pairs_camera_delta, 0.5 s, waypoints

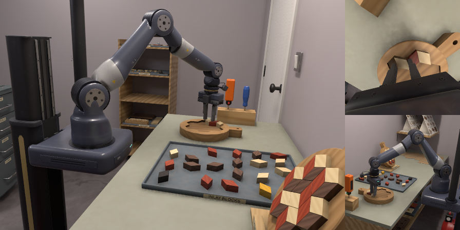R 172 13 1265, -4 96 28, 77 20 -60, 32. Base. Camera 404, 4 -96 -27

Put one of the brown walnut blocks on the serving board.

position x=-4 y=-12 z=-17 rotation rx=-0.2 ry=+1.9 rz=+0.6 grip=+12 | base forward=+0 left=+0 turn_left=+0.0
